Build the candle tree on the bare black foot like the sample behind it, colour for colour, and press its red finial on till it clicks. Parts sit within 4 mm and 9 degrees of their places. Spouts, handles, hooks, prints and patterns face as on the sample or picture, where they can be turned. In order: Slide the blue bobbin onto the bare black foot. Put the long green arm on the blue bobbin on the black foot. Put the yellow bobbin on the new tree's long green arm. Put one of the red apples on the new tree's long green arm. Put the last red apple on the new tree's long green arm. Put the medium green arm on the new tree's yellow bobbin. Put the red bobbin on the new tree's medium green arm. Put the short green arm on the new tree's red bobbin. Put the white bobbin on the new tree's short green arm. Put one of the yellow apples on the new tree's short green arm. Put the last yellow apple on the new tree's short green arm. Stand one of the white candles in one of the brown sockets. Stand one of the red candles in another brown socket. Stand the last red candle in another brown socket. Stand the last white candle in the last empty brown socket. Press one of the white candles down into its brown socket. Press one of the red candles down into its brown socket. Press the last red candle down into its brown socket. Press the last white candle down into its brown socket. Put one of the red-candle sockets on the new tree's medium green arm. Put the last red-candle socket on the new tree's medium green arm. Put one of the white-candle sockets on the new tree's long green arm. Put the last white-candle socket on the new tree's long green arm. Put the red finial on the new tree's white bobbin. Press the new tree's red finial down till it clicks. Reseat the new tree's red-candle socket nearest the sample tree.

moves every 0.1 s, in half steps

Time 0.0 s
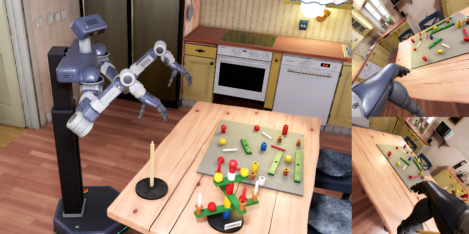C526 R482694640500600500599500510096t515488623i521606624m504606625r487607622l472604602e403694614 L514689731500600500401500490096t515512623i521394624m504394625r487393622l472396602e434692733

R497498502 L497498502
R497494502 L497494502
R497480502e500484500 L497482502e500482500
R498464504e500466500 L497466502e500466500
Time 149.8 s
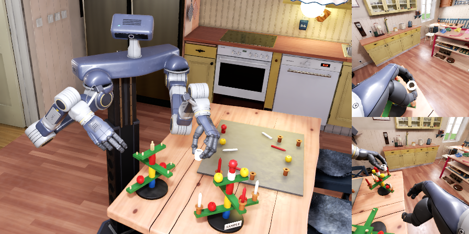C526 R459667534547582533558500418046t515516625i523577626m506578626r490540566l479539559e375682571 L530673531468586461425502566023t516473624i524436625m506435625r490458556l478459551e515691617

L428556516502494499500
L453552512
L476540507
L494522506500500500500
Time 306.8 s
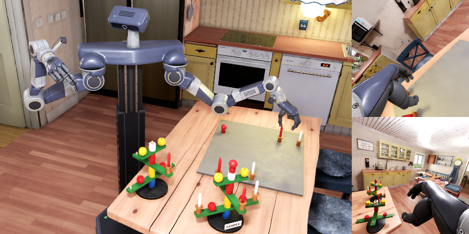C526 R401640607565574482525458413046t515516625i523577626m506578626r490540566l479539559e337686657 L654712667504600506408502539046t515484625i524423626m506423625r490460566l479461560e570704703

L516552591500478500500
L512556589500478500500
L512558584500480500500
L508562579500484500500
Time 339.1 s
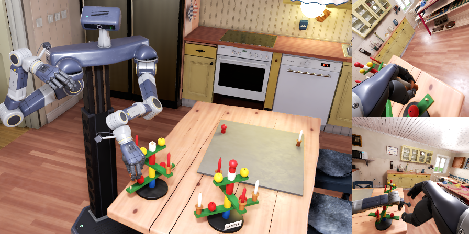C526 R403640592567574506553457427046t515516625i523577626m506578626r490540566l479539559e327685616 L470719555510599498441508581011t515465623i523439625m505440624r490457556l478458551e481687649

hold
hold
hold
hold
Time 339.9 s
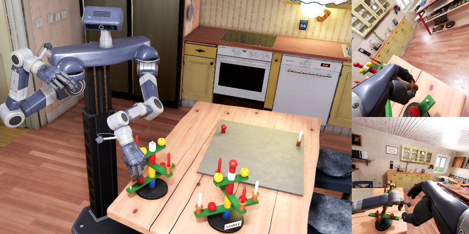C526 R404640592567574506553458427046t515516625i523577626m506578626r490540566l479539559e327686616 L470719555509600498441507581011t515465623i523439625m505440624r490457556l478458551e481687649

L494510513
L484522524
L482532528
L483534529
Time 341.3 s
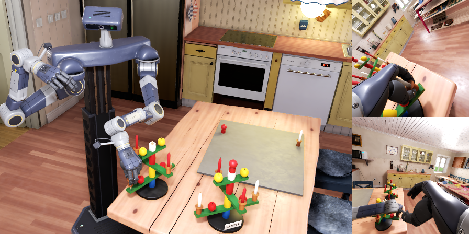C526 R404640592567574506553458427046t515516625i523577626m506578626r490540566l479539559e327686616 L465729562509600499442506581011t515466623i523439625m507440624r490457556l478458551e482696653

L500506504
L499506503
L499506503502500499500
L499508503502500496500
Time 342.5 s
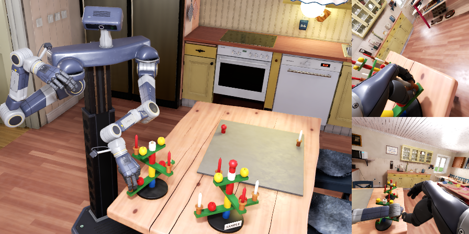C526 R404640592567574506553458427046t515516625i523577626m506578626r490540566l479539559e327686616 L465736561516598506442505581011t515465623i524439624m506440624r490457556l478458551e476693651

L501524506
L501520506
hold
L503512505503500501500
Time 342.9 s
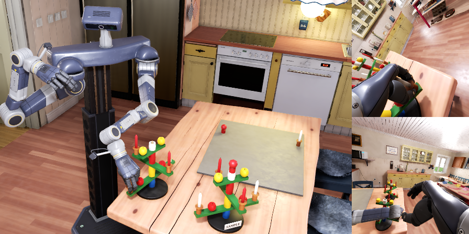C526 R404640592567574506553458427046t515516625i523577626m506578626r490540566l479539559e327686616 L465738561517598507442505581011t515465623i523439624m506440624r490457556l478458551e475693651

hold
hold
hold
hold
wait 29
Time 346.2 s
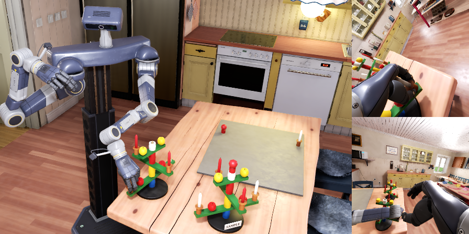C526 R404640592567574506553458427046t515516625i523577626m506578626r490540566l479539559e327686616 L465738561518598507442504582011t515466623i523439624m506441624r490457556l478458551e474693651

L502506508498500504500
L504500507495500508500
L505494509494500509500
L505490509494500509500
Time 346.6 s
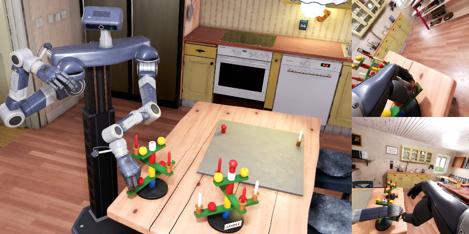C526 R404640592567574506553458427046t515516625i523577626m506578626r490540566l479539559e327686616 L465737561513599504442505582011t515466623i523439624m506441624r490457556l478458551e478695652

L504488507494500509500
L504488507492500507500
L504486507492500507500t502477491i498513495m500509496
L503486505494500509500t502480493i498512496m500508497
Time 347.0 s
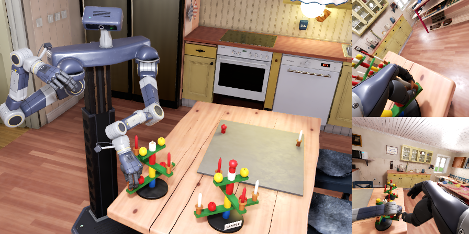C526 R404640592567574506553458427046t515516625i523577626m506578626r490540566l479539559e327686616 L466734562507600499442505581011t515466623i523439624m506440624r490457556l478458551e481698654

Lt501483494i498510497m500507498
hold
Li498511496m500507497
hold
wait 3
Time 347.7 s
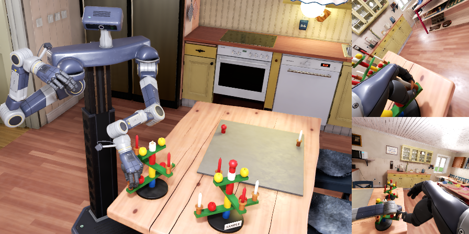C526 R404640592567574506553458427046t515516625i523577626m506578626r490540566l479539559e327686616 L466733561506600498442505581011t515466624i523439625m506440624r490457556l478458551e482698655

L499498503
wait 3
Lt501491497i499505498m500503498
Lt501500500i500501500m500501500
Lt500502500i500499500m500499500
Lt500502500i500497500m500497500
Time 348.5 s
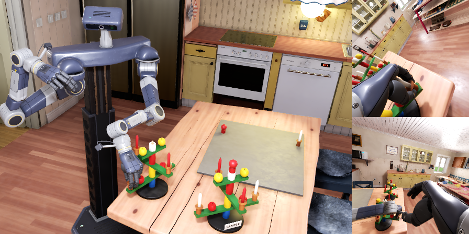C526 R404640592567574506553458427046t515516625i523577626m506578626r490540566l479539559e327686616 L466733561506600498442505581015t515469624i523438625m506439625r490457556l478458551e482698654

Lt500503500i500496500m500496500
Lt500508500i500491500m500491500r500501502l500501501
Lt500510500m500490500r500503503l501503503
Li500494500r500501505l500502505
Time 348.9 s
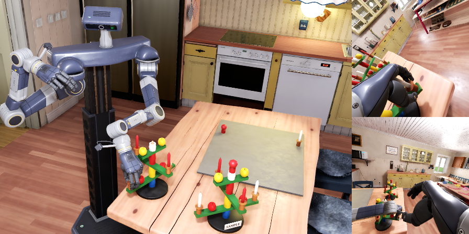C526 R404640592567574506553458427046t515516625i523577626m506578626r490540566l479539559e327686616 L466733561506600498442505581033t515477624i523429625m506429624r490459558l479461553e482698654

Lm500496501r500501504
Li501499501l500500502
Lr500500502l501500502
Lr500500502
hold
Lt500500501r500500502l500500502
Lr500500502
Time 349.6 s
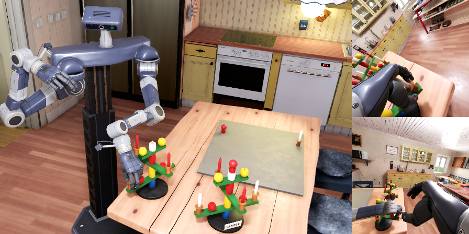C526 R404640592567574506553458427046t515516625i523577626m506578626r490540566l479539559e327686616 L466733561506600498442505581038t515479624i524427626m506427625r490459564l479461558e482698654

L499488503l500500502
L498470504r500500502
L498450504r500501501
L499440505e504472488
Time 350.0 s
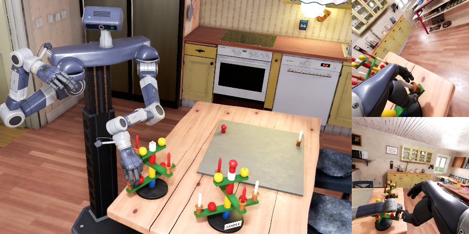C526 R404640592567574506553458427046t515516625i523577626m506578626r490540566l479539559e327686616 L465728561506600498442505581038t515479625i524427626m506427625r490459566l479461559e482696653

L499428505e504464484
L499414505e500458481
L496404505
L496402505
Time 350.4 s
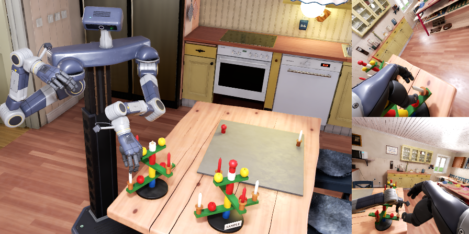C526 R404640592567574506553458427046t515516625i523577626m506578626r490540566l479539559e327686616 L465709562506600497442505581038t515479625i524427626m506427625r490460566l479461559e483688650

L498404504
L499408505
L499424505
L500446504
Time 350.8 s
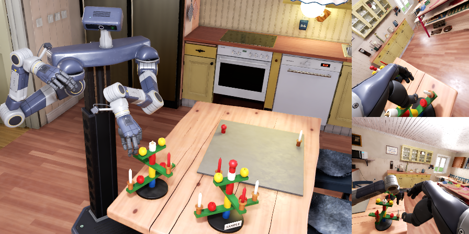C526 R404640592567574506553458427046t515516625i523577626m506578626r490540566l479539559e327686616 L464692562506600498442505581038t515479625i524427626m506427625r490460566l479461559e481677646

L499468503
L500486504
hold
hold
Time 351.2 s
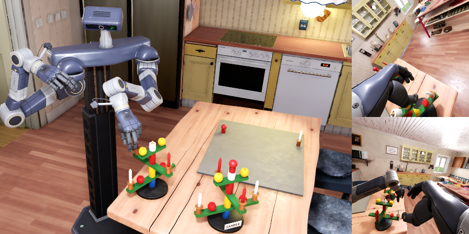C526 R404640592567574506553458427046t515516625i523577626m506578626r490540566l479539559e327686616 L464686562506600498442505581038t515479625i524427626m506427625r490460566l479461559e480674646

hold
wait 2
L498494501498504501500e507492500
L496482498492514502500e522490501
L491464496487528506500e536492506
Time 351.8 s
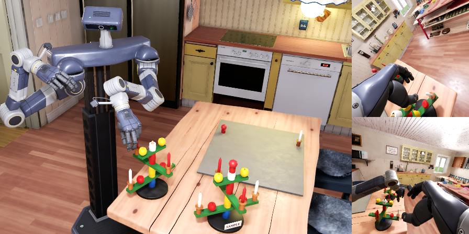C526 R404640592567574506553458427046t515516625i523577626m506578626r490540566l479539559e327686616 L463684561505600495446507584038t515479625i524427626m506427625r490460566l479461559e482673646

L483452499483542506500e547492509
L475444506479552504500e560490515
L468442520478558502500e571482520
L460448534479560501500e568484524
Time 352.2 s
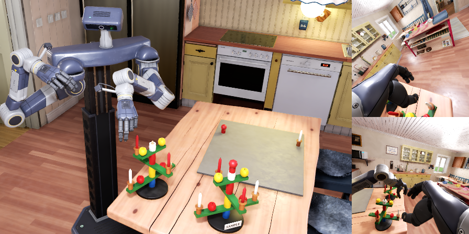C526 R404640592567574506553458427046t515516625i523577626m506578626r490540566l479539559e327686616 L458673562498598480480519596038t515479625i524427626m506427625r490460566l479461559e496670649

L457460545481556500500e566484528
L459472548484548500500e556488527
L468482543488538500500e541490522
L479490531493524500500e525496515
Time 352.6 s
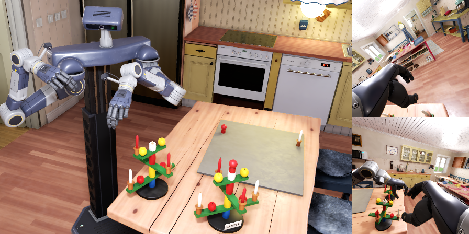C526 R404640592567574506553458427046t515516625i523577626m506578626r490540566l479539559e327686616 L449666570489595471516531594038t515479625i524427626m506427625r490460566l479461559e508668655

L492496517498510501500e511500507
L499500505
hold
hold
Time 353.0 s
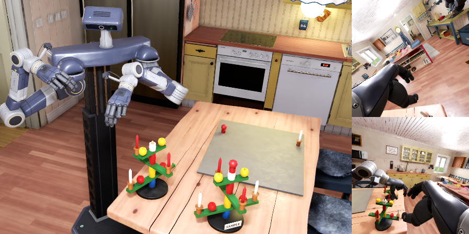C526 R404640592567574506553458427046t515516625i523577626m506578626r490540566l479539559e327686616 L448666572488595471520531593038t515479625i524427626m506427625r490460566l479461559e510667656

hold
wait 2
L503498505
hold
hold
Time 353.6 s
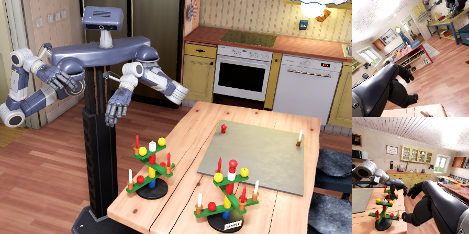C526 R404640592567574506553458427046t515516625i523577626m506578626r490540566l479539559e327686616 L448666572488595471519531593038t515479625i524427626m506427625r490460566l479461559e510668656

L517504520499496498500t500501500i500499500
L535510538501492497500t500504500i500496500m500496500
L555516556502486499500
L568518569503482501500m500497500e549518543
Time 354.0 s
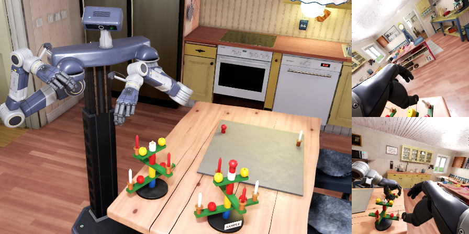C526 R404640592567574506553458427046t515516625i523577626m506578626r490540566l479539559e327686616 L457669581491595470512531594044t515482625i524424626m506423626r490460566l479461559e516671660

L573520573504480500500e551516549
L575520574505480497500e548518553
L575522574505480497500e546520556
L574522575503478498500e544520560
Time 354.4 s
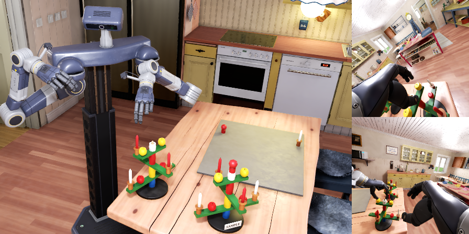C526 R404640592567574506553458427046t515516625i523577626m506578626r490540566l479539559e327686616 L472673594496596472499528596045t515483625i524423626m506423626r490460566l479461559e527675672

L574520575504478500500
L575520574506480499500
R500498504 L575522574506480499500
L575522574506480499500e529522574
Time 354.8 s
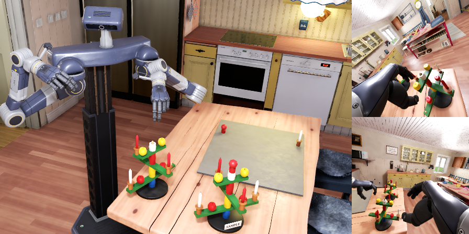C526 R404640592567574506553458427046t515516625i523577626m506578626r490540566l479539559e327686616 L491679612502597475482525595045t515483625i524423626m506423626r490460566l479461559e535681687

L575520574504480500500e525522579
L575522574504478500500e518526580
L575522574504478500500e511528580
L575520574506480499500e505530581
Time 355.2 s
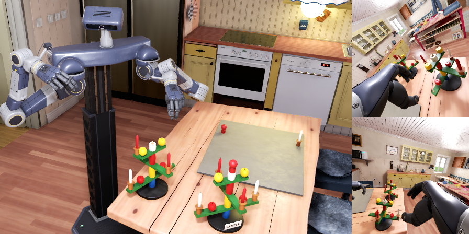C526 R404640592567574506553458427046t515516625i523577626m506578626r490540566l479539559e327686616 L508684628506597478467522592045t515483625i524423626m506423626r490460566l479461559e540687705

L574520572504480500500e499530583
L574522572504480500500
L574522572504480500500
L574520572504480500500
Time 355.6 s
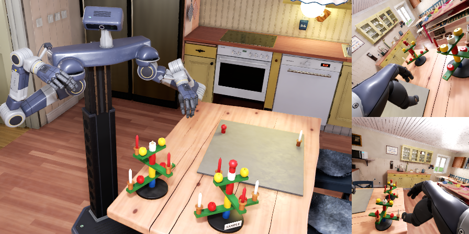C526 R404640592567574506553458427046t515516625i523577626m506578626r490540566l479539559e327686616 L525689643509598482453520586045t515483625i524423626m506423626r490460566l479461559e538695724

L574520572504480500500e474528577
L574522572505478501500e471524572
L574522572505478501500e467526565
L574522572504480500500e464526557
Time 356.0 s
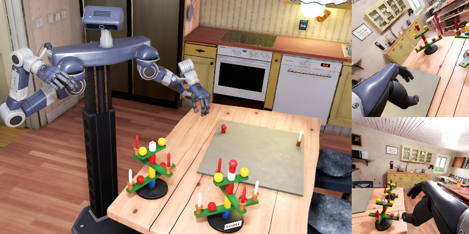C526 R404640592567574506553458427046t515516625i523577626m506578626r490540566l479539559e327686616 L542694659510599487440516578045t515483625i524423626m506423626r490460566l479461559e531701740

L574520572504480500500e466522551
L574520572504480502500e466518544
L574522572504480502500e467516539
L574522572504478500500e470512532
